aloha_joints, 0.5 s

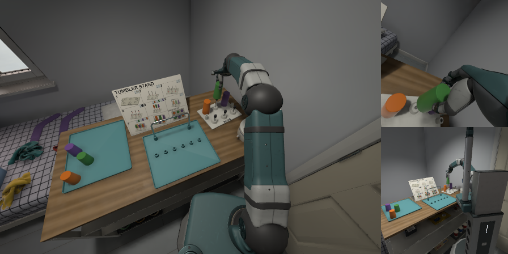R joints -11 48 59 37 0, 784 155 228, -1 0 -100, 98 18 0, 42, tips 15 17 125, 24 74 125, 6 74 125. Torso joints 621. Base. Camera 14 188 765, 60 12 -79, 20 -98 0
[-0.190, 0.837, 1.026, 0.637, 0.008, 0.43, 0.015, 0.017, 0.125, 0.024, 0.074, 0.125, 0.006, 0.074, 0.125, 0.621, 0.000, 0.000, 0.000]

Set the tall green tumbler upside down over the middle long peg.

[-0.181, 0.846, 1.021, 0.627, 0.006, 0.28, 0.016, 0.028, 0.123, 0.024, 0.068, 0.125, 0.006, 0.070, 0.124, 0.621, 0.000, 0.000, 0.000]
